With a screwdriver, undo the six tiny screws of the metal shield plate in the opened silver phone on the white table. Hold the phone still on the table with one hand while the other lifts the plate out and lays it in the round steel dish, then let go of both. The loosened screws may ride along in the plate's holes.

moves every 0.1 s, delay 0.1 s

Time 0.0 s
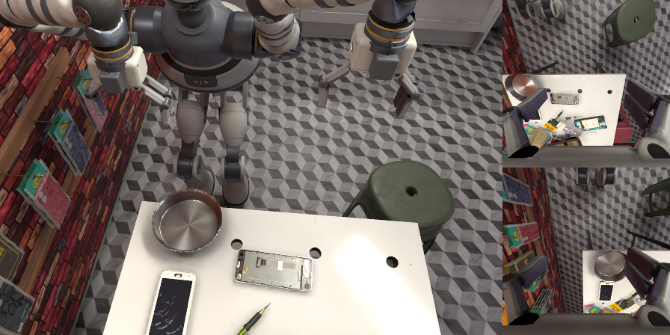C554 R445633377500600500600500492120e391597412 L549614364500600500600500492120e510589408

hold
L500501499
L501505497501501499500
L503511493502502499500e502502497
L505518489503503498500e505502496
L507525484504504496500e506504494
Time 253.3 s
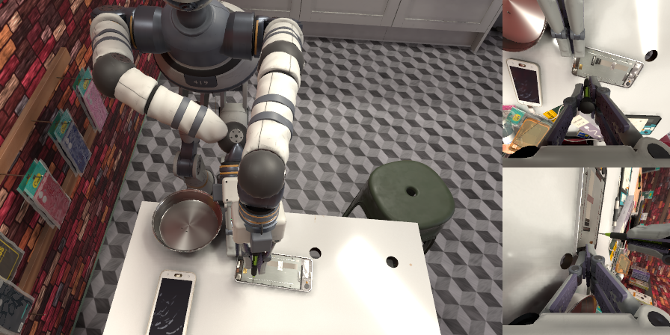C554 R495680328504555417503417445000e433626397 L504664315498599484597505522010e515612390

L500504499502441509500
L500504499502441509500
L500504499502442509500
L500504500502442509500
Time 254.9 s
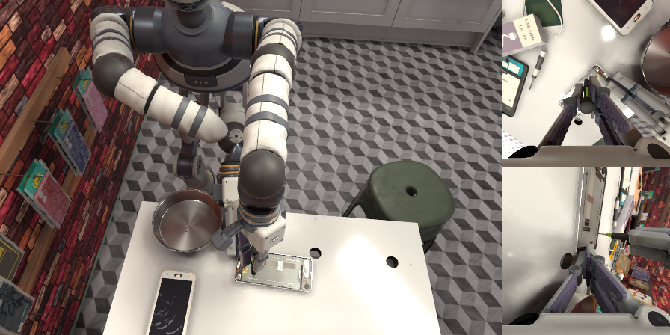C554 R495680328504556417504417445000e433626397 L504663315498599485450512586010e512614390

L499500499499557491500
R500504500 L499501500499557491500
L499501500499556492500
L500500500499556492500
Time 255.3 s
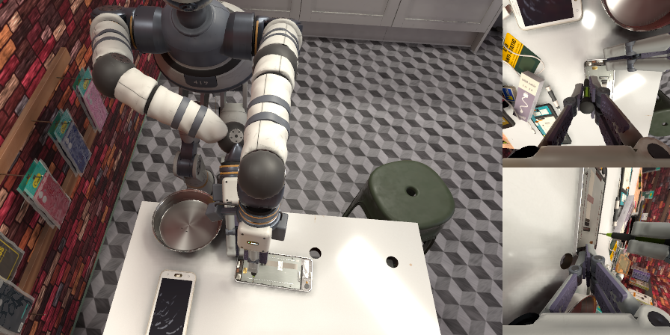C554 R495680328504556417504417445000e433626397 L504663314499599485530515594010e513614390

L500500500499556492500
L500500500499557491500
L500500500499557491500
L500501500499557491500
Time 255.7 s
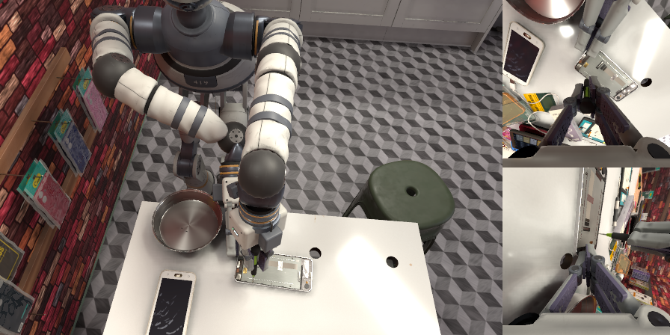C554 R495680328505555417504417445000e433626397 L504663315498599485590508543010e514613390

R500503500 L499501500499558491500
L500500500499556492500
L500500500499556492500
L500500500499557491500
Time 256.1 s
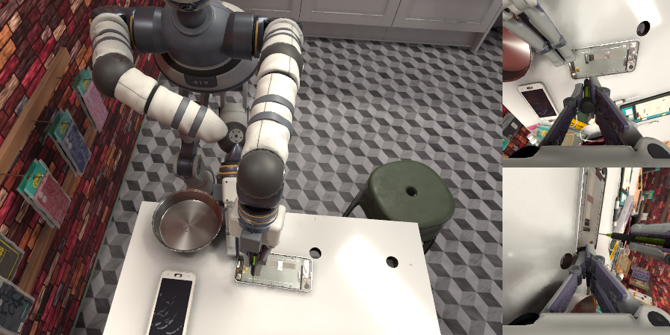C554 R495680328505556417504417445000e433626397 L504663315498599485593496464010e516613390

R500504500 L500501500499557491500
L501501500499557491500
L501501500499556492500
L501500500499557492500
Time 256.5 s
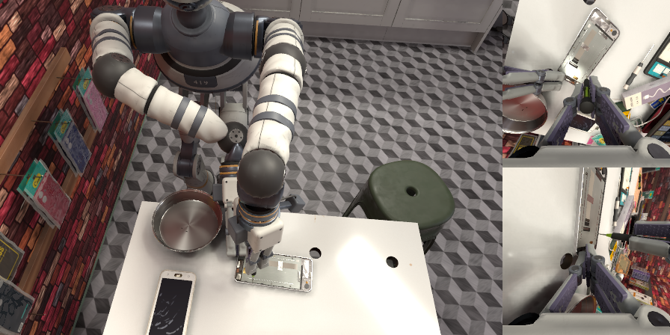C554 R495680328504555417504417445000e433626397 L504663315498599485537487408010e517613390

L500500500499557491500
L500500500499557491500
R500503500 L500500499499558491500
L501500499499558492500
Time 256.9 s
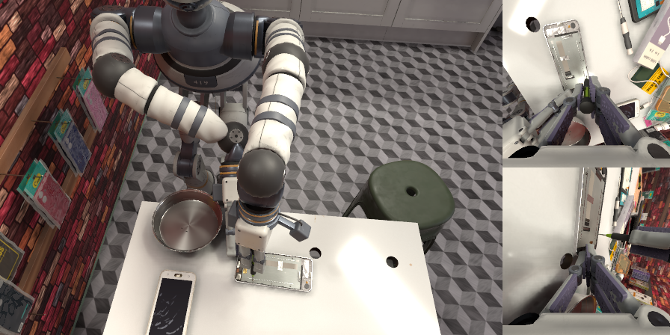C554 R495680328505555417504417445000e433626397 L504663315498599485458486410010e518613389

L501501499499557492500
L500501499499557492500
R500504500 L500501499499552492500
L500502499499534495500
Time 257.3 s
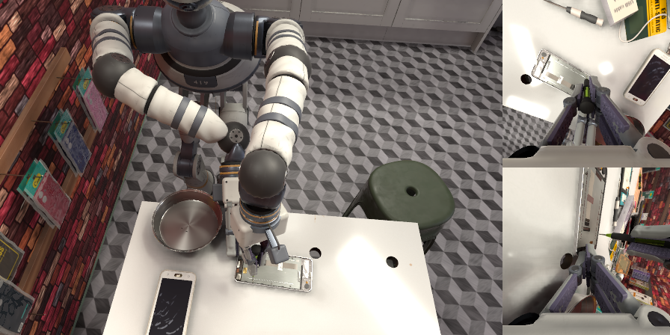C554 R495680328504556417504417445000e433626397 L504663315498599485405494471010e519614389

L501503500499514498500
L500503500
L500504500
hold
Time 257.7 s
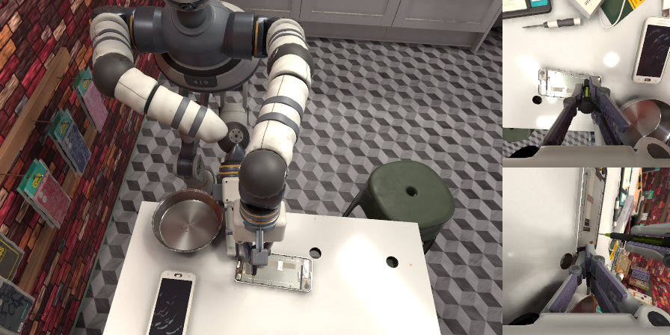C554 R495680328505555417504417445000e433626397 L504664315498599484400498501010e520613389

hold
L500504500501477503500
L500504500502455507500
L500504500502444509500
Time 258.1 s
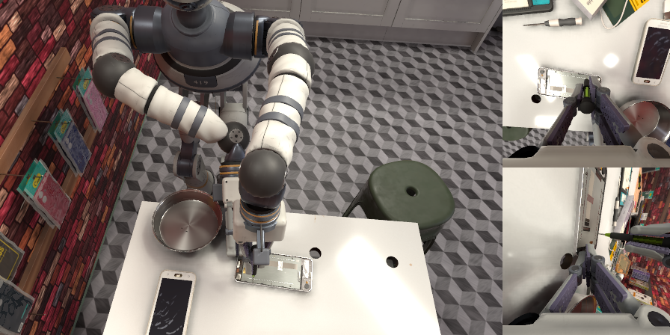C554 R495680328505555417503417445000e433626397 L504664315498599484401496490010e520613390

L499504500502442509500e499501499
L499504500502441509500
L499504499502443509500
L499504499502442509500
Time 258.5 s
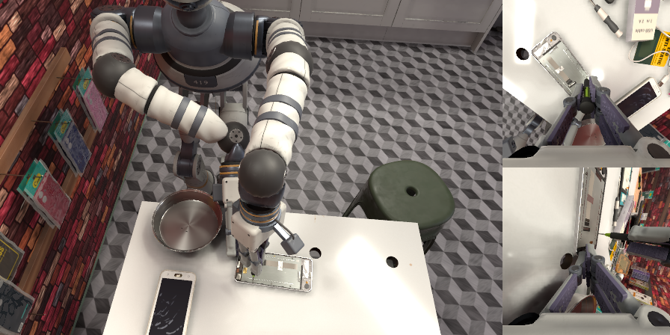C554 R495680328505555417503417445000e433626397 L504664315498599484439487422010e520612390

L498504499502442509500
L499504499501442509500
L499504499501442509500
L499504499502442509500
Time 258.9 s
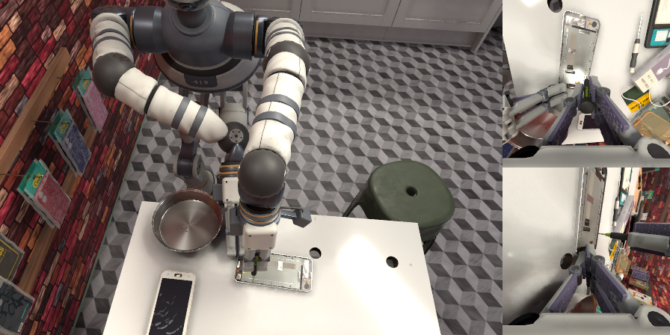C554 R495680328504555417503417445000e433626397 L504664315498599484516485402010e518612390

L499504498502441509500
L499504498502442509500
L499504499501442509500
L499504499501442509500
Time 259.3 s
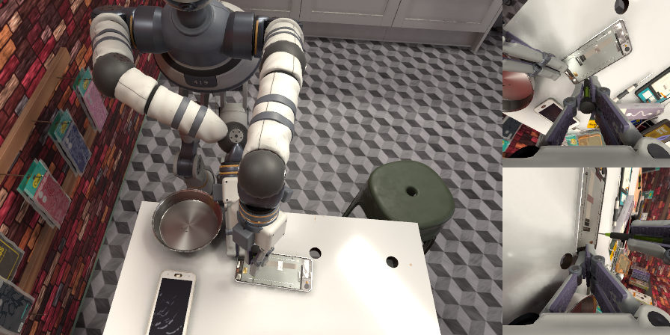C554 R495680328504555417503417445000e433626397 L504664315498599485583493445010e516613390

L499504498502442509500
L500504498502442509500
L500504499502442509500
L500504499501442509500
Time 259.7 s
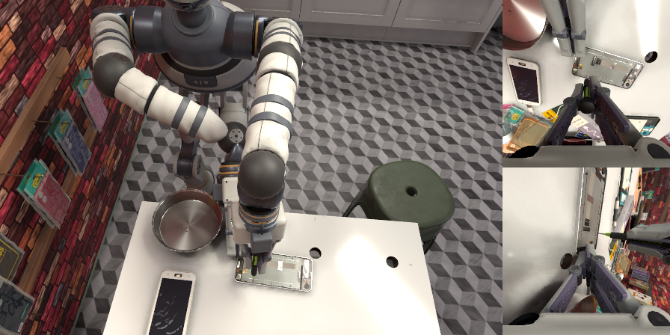C554 R495680328504555417503417445000e433626397 L504664315498599485597506523010e515613390

L500504499502441509500
L500504499502442509500
L500504499502442509500
L500504499502442509500
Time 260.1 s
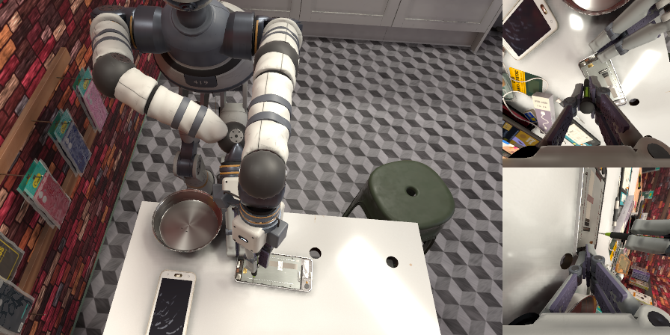C554 R495680328504555417503417445000e433626397 L504664315498599484549515586010e513613390

L500504500502442509500
L500504500502442509500
L500504500502442509500
L500504500502442509500
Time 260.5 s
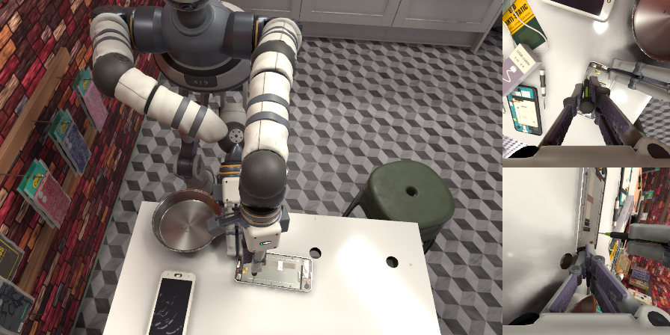C554 R495680328504555417503417445000e433626397 L505664315498599484469514594010e512613390

L499504500502446508500
L499504500502464505500
hold
hold
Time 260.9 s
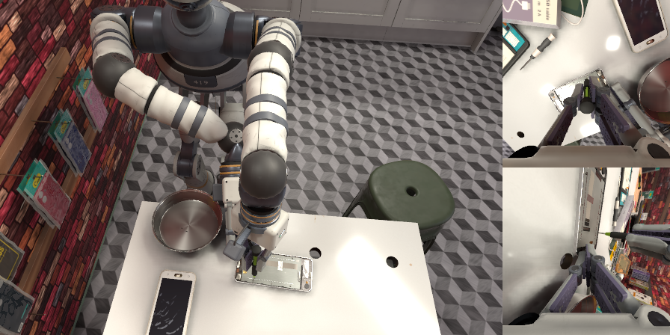C554 R495680328504555417503417445000e433626397 L505664315498599485415507552010e511613390

hold
L499501500
L499499500500503500500
L499498500500522497500
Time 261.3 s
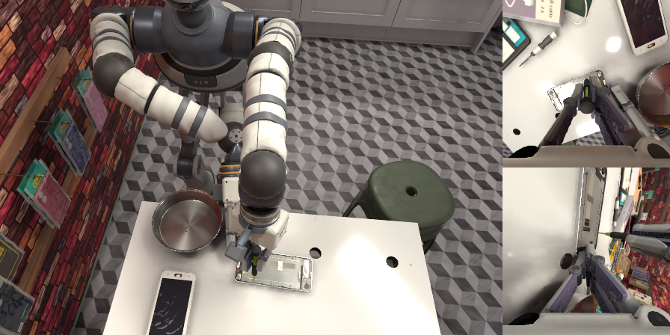C554 R495680328504555417503417445000e433626397 L505664315499599485414507550010e511613390

R500503500 L499498499499543494500
L500500499499554492500
L499501499499556491500
L499500500499558491500
